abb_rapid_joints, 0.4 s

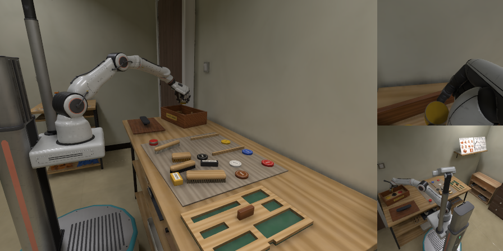R joints -33 49 56 -47 48 78, 828 428 168, 21 37 -90, 87 -49 0, 28, tips 21 33 176, 21 99 178, 9 64 90, -15 60 80, -31 60 72. Torso joints 478. Base. Camera 203 -1056 440, 40 87 -29, 91 -41 1
MoveAbsJ [-32.9,49.2,56.4,-47.1,47.6,78.2], vmax, fine, tool0;
g_MoveTo 27.6;
Set_thumb [20.7,32.7,176.3];
Set_index [20.9,99.0,177.9];
Set_middle [8.9,64.0,89.6];
Set_ring [-14.5,60.3,79.7];
Set_little [-31.3,59.5,71.9];
Set_torso [477.6];
Set_base [0.0,0.0,0.0];

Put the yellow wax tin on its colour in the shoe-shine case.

MoveAbsJ [-36.5,62.6,43.7,-49.7,48.2,82.5], vmax, fine, tool0;
g_MoveTo 12.4;
Set_thumb [21.5,47.6,173.4];
Set_index [22.9,84.1,174.9];
Set_middle [9.0,64.1,89.7];
Set_ring [-14.8,60.6,79.5];
Set_little [-30.8,59.5,71.7];
